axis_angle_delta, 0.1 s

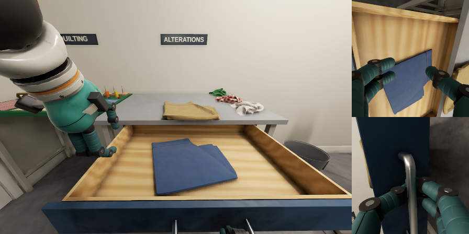R 325 -113 678, 94 -1 -35, -35 0 -94, 0, tips 0 -3 143, 12 1 144, -12 1 144. L 435 154 850, 52 0 -85, 85 0 52, 45, tips 0 32 146, 12 -31 146, -12 -30 147. Base. Head 0 23. Camera 196 0 1001, 92 0 -39, 0 -100 0

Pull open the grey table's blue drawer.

right position: -2.0 0.0 -0.2; rotation: 0.11 0.90 0.42 0.4; thumb: 0.0 2.1 -1.3; index: 0.0 -1.4 -0.8; middle: 0.0 -1.5 -0.8
left position: -0.1 0.0 0.0; rotation: 0.02 -1.00 -0.02 0.1; gripper: 4.5; thumb: 0.0 0.0 0.0; index: 0.0 0.0 0.0; middle: 0.0 0.0 0.0
base: 0.0 0.0 0.0
